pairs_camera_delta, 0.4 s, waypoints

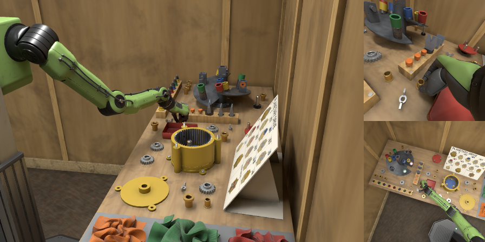R -7 -4 1741, -3 68 73, 99 -7 11, 4, tips 15 32 124, 16 60 126, 7 44 68, -10 40 60. Base. Camera 782, -2 -90 -44

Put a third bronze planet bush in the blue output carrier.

position x=+0 y=-13 z=-5 rotation rx=+0.0 ry=+0.4 rz=+0.2 grip=-4 thumb thumb_x=+1 thumb_y=+10 thumb_z=-3 index index_x=+2 index_y=-11 index_z=-3 middle middle_x=+0 middle_y=+0 middle_z=-4 ring ring_x=+0 ring_y=+1 ring_z=-3 | base forward=+0 left=+0 turn_left=+0.0
